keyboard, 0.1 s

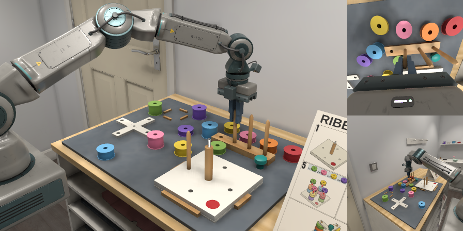R 179 479 975, 0 100 -2, 71 -1 -71, 11. Base. Camera 597, -1 43 90, 100 3 0

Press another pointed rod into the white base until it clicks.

> r3 x11
